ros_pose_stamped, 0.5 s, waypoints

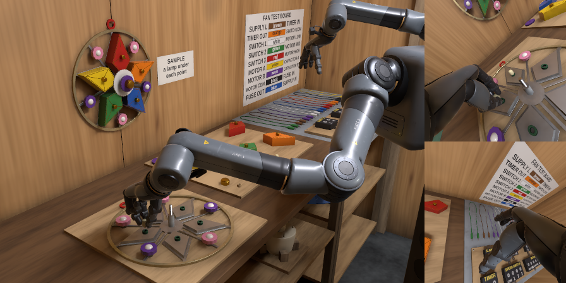R 604 53 283, 0 0 -100, 100 0 0, 96, tips 17 -13 122, 29 106 123, 6 107 125, -18 107 121. L 77 792 58, 10 6 -99, -86 -49 -11, 4, tips 17 -35 124, 24 -56 125, 6 -57 124, -13 -42 57. Base. Camera -774 894 586, 89 -28 -36, -30 -95 0
right_pose: {position: {x: 0.6043, y: 0.0534, z: 0.2833}, orientation: {x: 0.707, y: 0.707, z: 0.000, w: 0.000}}
right_gripper: {position: 0.0960}
right_thumb: {thumb_x: 0.0168, thumb_y: -0.0127, thumb_z: 0.1219}
right_index: {index_x: 0.0291, index_y: 0.1060, index_z: 0.1235}
right_middle: {middle_x: 0.0056, middle_y: 0.1070, middle_z: 0.1246}
right_ring: {ring_x: -0.0180, ring_y: 0.1068, ring_z: 0.1211}
left_pose: {position: {x: 0.0768, y: 0.7916, z: 0.0578}, orientation: {x: -0.863, y: 0.501, z: -0.029, w: 0.049}}
left_gripper: {position: 0.0044}
left_thumb: {thumb_x: 0.0167, thumb_y: -0.0352, thumb_z: 0.1236}
left_index: {index_x: 0.0243, index_y: -0.0556, index_z: 0.1247}
left_middle: {middle_x: 0.0056, middle_y: -0.0565, middle_z: 0.1245}
left_ring: {ring_x: -0.0135, ring_y: -0.0421, ring_z: 0.0569}
base: {forward: 0.0000, left: 0.0000, turn_left: 0.000}

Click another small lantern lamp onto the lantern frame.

right_pose: {position: {x: 0.6043, y: 0.0534, z: 0.2832}, orientation: {x: 0.707, y: 0.707, z: 0.000, w: 0.000}}
left_pose: {position: {x: 0.0780, y: 0.7913, z: 0.0485}, orientation: {x: -0.863, y: 0.502, z: -0.011, w: 0.046}}
left_gripper: {position: 0.0000}
left_thumb: {thumb_x: 0.0177, thumb_y: -0.0434, thumb_z: 0.1214}
left_index: {index_x: 0.0242, index_y: -0.0516, index_z: 0.1238}
left_middle: {middle_x: 0.0056, middle_y: -0.0536, middle_z: 0.1235}
left_ring: {ring_x: -0.0133, ring_y: -0.0413, ring_z: 0.0574}
